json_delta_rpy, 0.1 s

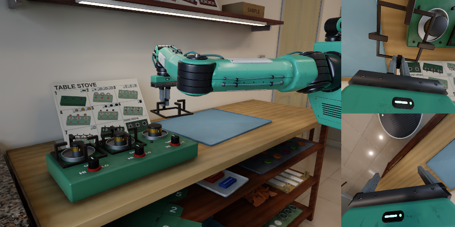R 341 -197 295, 0 0 -100, 28 96 0, 110. L 462 613 164, 0 0 -100, -17 99 0, 11. Base. Camera -522 961 381, 91 -35 -24, -36 -93 0

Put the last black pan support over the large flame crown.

{"left": {"position": {"x": -12.7, "y": 20.8, "z": -1.5}, "rotation": {"roll": 0.0, "pitch": 0.1, "yaw": 2.3}, "grip": 0.00}}
